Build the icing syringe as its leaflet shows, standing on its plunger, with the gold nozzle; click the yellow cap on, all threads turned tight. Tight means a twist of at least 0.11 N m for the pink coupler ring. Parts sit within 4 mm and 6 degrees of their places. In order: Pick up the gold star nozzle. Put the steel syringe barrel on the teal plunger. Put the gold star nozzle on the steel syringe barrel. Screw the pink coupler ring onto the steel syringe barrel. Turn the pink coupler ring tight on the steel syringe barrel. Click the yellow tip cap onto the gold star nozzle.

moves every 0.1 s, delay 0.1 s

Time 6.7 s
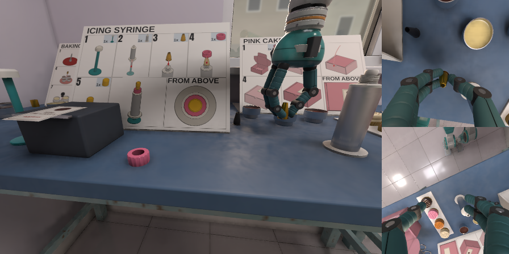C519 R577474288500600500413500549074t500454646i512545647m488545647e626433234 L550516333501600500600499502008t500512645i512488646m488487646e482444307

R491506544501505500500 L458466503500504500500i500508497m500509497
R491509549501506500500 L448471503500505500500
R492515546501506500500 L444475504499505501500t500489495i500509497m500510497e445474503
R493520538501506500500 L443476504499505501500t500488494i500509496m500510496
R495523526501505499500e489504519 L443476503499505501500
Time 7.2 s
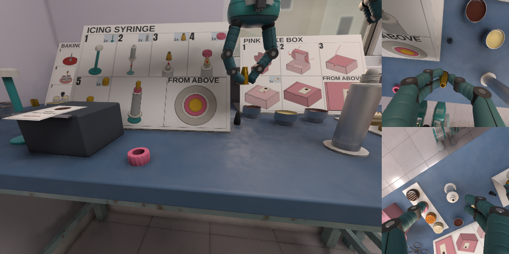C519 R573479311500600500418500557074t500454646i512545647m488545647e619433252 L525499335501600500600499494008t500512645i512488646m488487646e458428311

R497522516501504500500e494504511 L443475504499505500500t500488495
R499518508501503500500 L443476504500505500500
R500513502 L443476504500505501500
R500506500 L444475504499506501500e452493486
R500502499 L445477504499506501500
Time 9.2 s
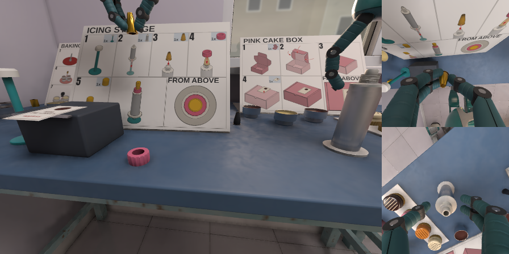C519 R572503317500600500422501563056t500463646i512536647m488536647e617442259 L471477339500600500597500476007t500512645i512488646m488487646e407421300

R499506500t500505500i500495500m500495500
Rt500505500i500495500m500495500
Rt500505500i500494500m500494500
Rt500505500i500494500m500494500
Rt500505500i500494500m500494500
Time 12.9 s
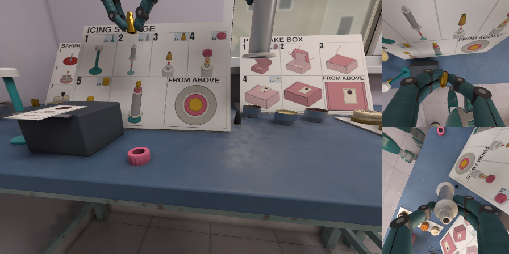C519 R533464337500600500456500590032t500475645i512523646m488525647e576424280 L471476339500600500597500476007t500512645i512488646m488487646e407421300

B497511544
R499500500 B496514555
B495516564
B493518571
B493519575
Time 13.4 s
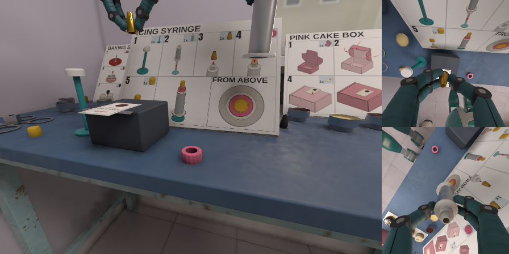C519 R533464337500600500456500590032t500475645i512523646m488525647e576424280 L471476339500600500597500476007t500512645i512488646m488487646e407421299

B493519576
B493518576
B494517572
B494516566
B495515558
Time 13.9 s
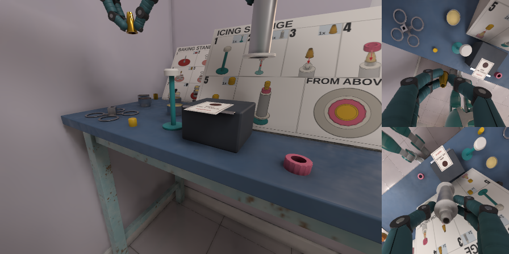C519 R533464337500600500456501590032t500475645i512523646m488525647e577425280 L471476339500600500597500476007t500512645i512488646m488487646e407421300

B496512549
B497509537
B498506523
B499503510
hold
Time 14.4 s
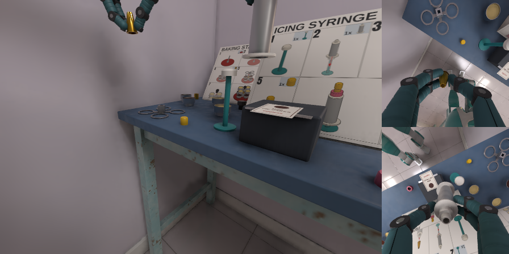C519 R533464337500600500456500590032t500475645i512523646m488525647e577425280 L471476339501600500597499476007t500512645i512488646m488487646e407421300

hold
hold
Li500509497m500511496
hold
hold
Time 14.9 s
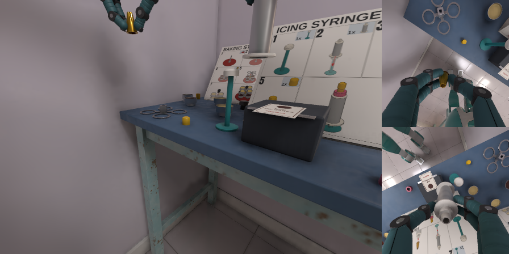C519 R533464337500600500456500590032t500475645i512523646m488525647e577425280 L471476339500600500597500476007t500512645i512488646m488487646e407421300

hold
R496501503
R491502507
R484503513
R480504518501500500500
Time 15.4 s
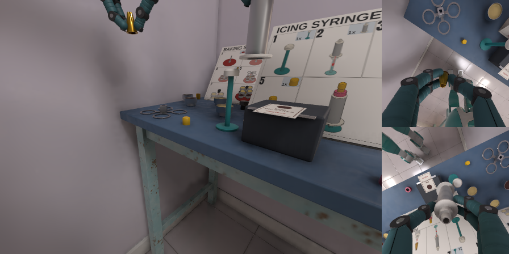C519 R532465338500600500456500590032t500475645i512523646m488525647e574425281 L471476339500600500597500476007t500512645i512488646m488487646e407421300

R480505517
R484506513
R491506507
R497505503
R500506501
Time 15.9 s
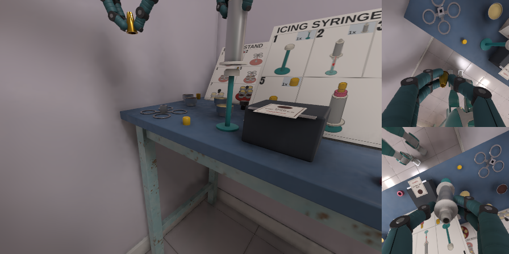C519 R523468345500600500456500590032t500475645i512523646m488525647e562429285 L471476339500600500597500476007t500512645i512488646m488487646e407421300

R500507500
R500510500
R500513500
R500519499
R500524499e509507502
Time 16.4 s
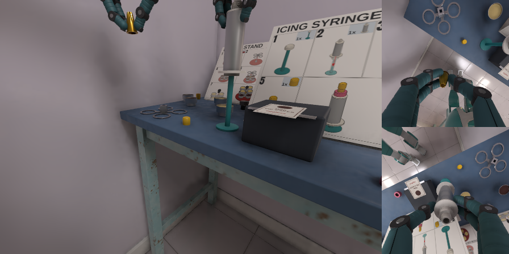C519 R523473346500600500456500590032t500475645i512523646m488525647e564431286 L471476339500600500597500476007t500512645i512488646m488487646e407421300

R500530500500500501500e510508502
R500534500
R500535500
R500532500
R500523500
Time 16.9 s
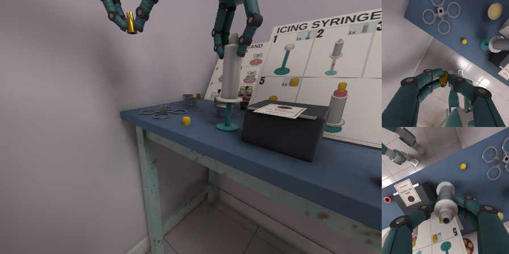C519 R523489346500600500456499590032t500475645i512523646m488525647e569437287 L471476339500600500597500476007t500512645i512488646m488487646e407421300

R500514500
R500507500
hold
hold
hold
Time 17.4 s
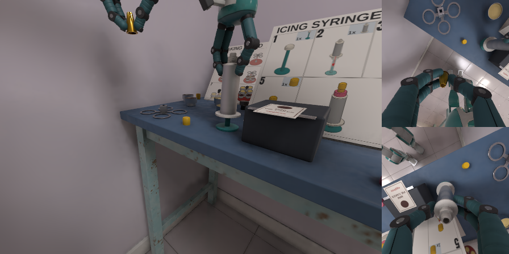C519 R523496346500600501456499590032t500475645i512523646m488525647e570440288 L471476339500600500597500476007t500512645i512488646m488487646e407421300

R500500500
R500502500
R500505500
R500505500
R500505500
R500505500
R500500500
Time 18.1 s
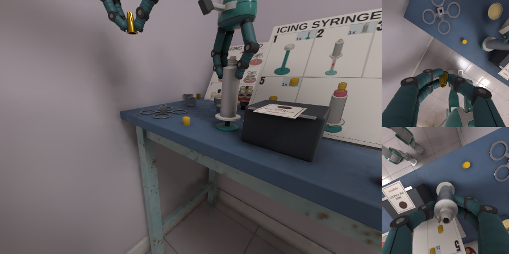C519 R523498346500600501456499590032t500475645i512523646m488525647e571441288 L471476339500600500597500476007t500512645i512488646m488487646e407421300

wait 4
R500500500
Rt500515496i500489497m500487497
Rt500507499i500495499m500494499 Lt500489495i500509496
Rt500499500i500501500m500501500
Rt500498500i500502500m500502500
